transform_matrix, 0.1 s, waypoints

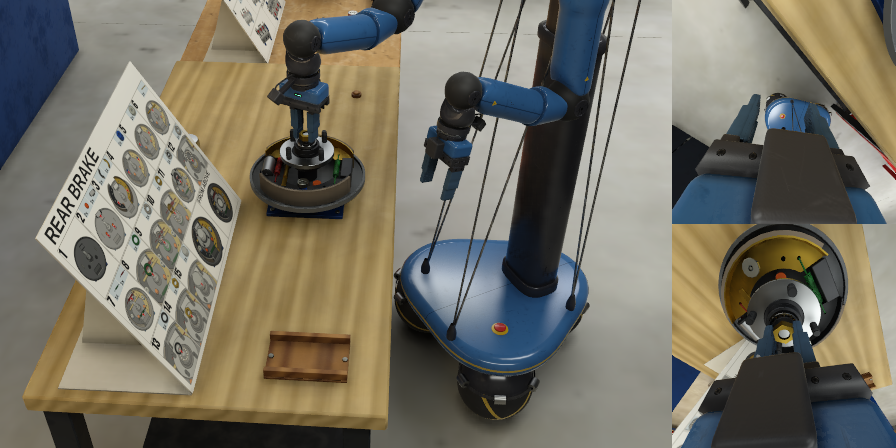R 620 46 1030, 0 0 -100, -60 80 0, 26. L 402 244 949, 21 2 -98, 9 -100 0, 65. Base. Camera 1225 1487 2038, -33 -70 -63, -90 43 -1
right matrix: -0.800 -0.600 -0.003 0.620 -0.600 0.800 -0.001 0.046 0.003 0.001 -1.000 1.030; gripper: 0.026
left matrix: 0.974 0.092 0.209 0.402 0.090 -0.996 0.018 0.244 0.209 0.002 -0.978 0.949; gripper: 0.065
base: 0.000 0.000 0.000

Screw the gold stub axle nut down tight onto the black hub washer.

right matrix: -0.794 -0.608 -0.004 0.620 -0.608 0.794 0.000 0.046 0.003 0.002 -1.000 1.030; gripper: 0.037
left matrix: 0.974 0.084 0.209 0.401 0.082 -0.996 0.021 0.244 0.210 -0.003 -0.978 0.949
